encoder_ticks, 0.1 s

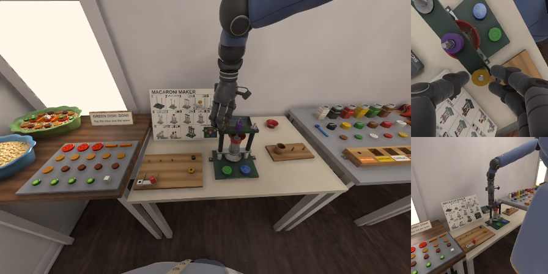R joints 136 20 -117 118 -60 33 37, 614 0 246, 0 1 -100, -87 49 0, 32, tips 0 -28 177, 15 27 178, -15 27 178. Torso joints 545. Head 8 42. Camera 138 8 587, 74 10 -67, 14 -99 0
3593,2271,716,3395,1361,2420,2465,32,0,-28,177,15,27,178,-15,27,178,545,2138,2524

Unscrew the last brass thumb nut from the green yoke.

3575,2280,743,3394,1331,2413,2739,32,0,-28,177,15,26,178,-15,27,178,543,2138,2524
